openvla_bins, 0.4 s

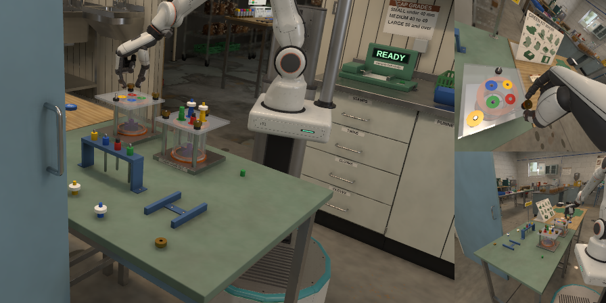R -361 -256 1702, -11 92 38, -97 -1 -26, 15, tips 14 40 176, 29 91 178, 9 63 99, -14 59 88, -31 57 80. Base. Camera 611, 11 -92 -37

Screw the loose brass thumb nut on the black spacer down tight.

128 128 128 128 128 128 0 127 137 127 130 118 127 128 128 128 128 128 128 128 128 128 128 128 128
